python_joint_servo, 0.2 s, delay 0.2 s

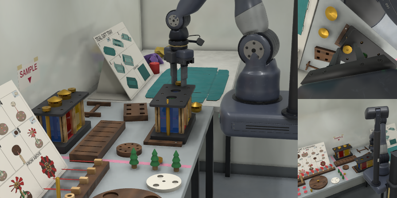R joints 14 19 121 0 40 115, 335 -67 147, 0 0 -100, -78 63 0, 40. Torso joints 536. Base. Camera 36 1616 620, 23 -93 -30, -97 -23 -3
arm.servo_j([0.243, 0.325, 2.111, 0.004, 0.704, 2.006])
arm.gripper.move(0.040)
torso.move(0.536)
base.move(0.000, 0.000, 0.000)

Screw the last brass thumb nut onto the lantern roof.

arm.servo_j([0.216, 0.261, 2.095, 0.003, 0.785, 2.003])
